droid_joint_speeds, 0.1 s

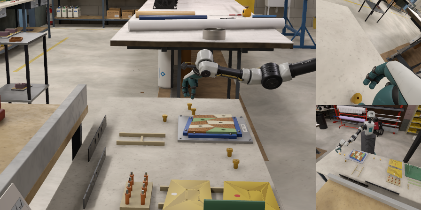R joints 58 52 43 -2 -87 66, 413 -778 852, 0 0 -100, -26 -97 0, 36, tips 15 22 124, 24 72 125, 6 73 125, -10 40 66, -22 39 60. Torso joints 210. Base. Camera 2176 890 1473, -66 -71 -27, -73 68 1

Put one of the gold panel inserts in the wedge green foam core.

[-0.18, 0.01, 0.05, 0.10, 0.06, 0.09, 0.63, 0.000, 0.000, 0.000, 0.000, 0.000, 0.000, 0.000, 0.000, 0.000, 0.000, 0.000, 0.000, 0.000, 0.000, 0.000, 0.000, 0.000, 0.000, 0.00]
